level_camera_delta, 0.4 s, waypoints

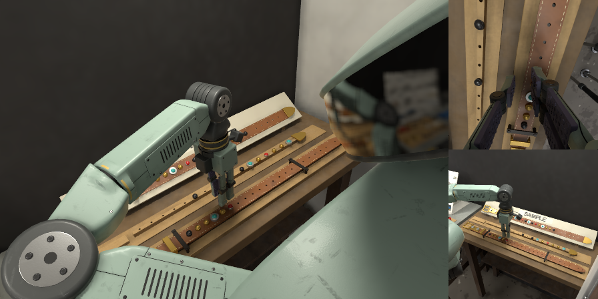R -52 519 517, 0 100 0, 73 0 -68, 23. Base. Camera 576, -5 60 80, 100 8 0

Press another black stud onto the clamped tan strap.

R432507539500500500500
